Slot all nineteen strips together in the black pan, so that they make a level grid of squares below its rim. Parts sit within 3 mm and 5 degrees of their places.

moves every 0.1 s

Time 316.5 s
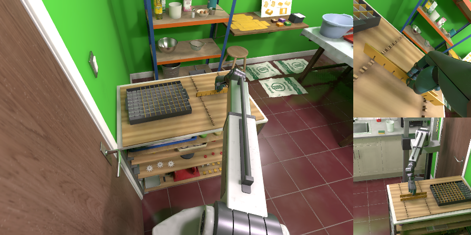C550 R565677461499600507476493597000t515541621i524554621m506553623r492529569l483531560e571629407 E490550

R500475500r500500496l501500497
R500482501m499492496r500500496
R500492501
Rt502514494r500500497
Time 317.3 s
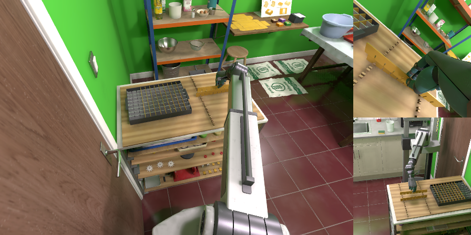C550 R564668461499600507475493597000t515541622i524554621m506553623r492528565l483531557e571621407 E490550

R476483496500491500500
R462491493500486500500
R453497492500483499500
R451499491500482499500
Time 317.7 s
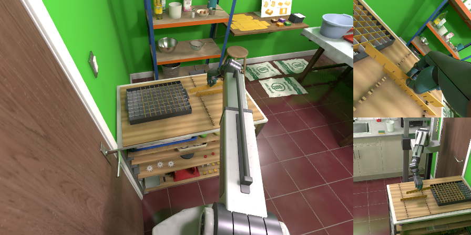C550 R548665457499600507456494589000t515541622i524554621m506553623r492528565l483531557e563617406 E490550

R450500491500481500500
R451500491500481500500
R451501491500481500500
R451500491499481500500
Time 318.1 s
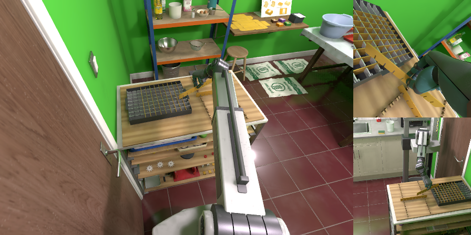C550 R528665453498600506433494574000t515541622i524554621m506553623r492528565l483531557e550617407 E490550

R451500491499481500500
R451500491500481500500
R451501491500481500500
R451500491500481500500
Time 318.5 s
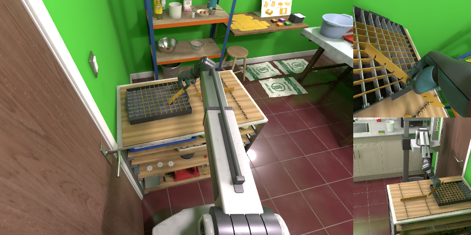C550 R507665449497600506415495553000t515541622i524554621m506553623r492528565l483531557e537617409 E490550

R451500492500481500500
R451500492500481501500t501513494i498493497r500501498
R451500491500482500500
R451500491500482500500
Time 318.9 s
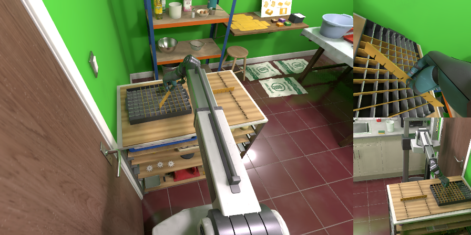C550 R486665445497600505404495529000t515541621i523554621m506553623r492529564l483531557e521617412 E490550

R451500491500481500500
R451500491500481501500
R452500491500482501500
R452500492500482500500
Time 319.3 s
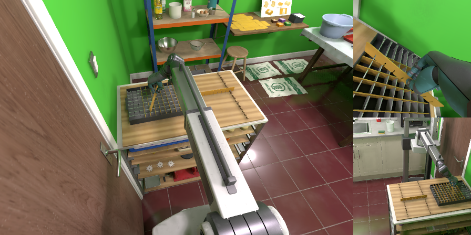C550 R466665440495600505400495502000t515540621i523554620m506553623r492529564l483531557e504617416 E490550

R452499492501481500500
R452499491501481500500
R455501491500483501500
R460503493500485501500
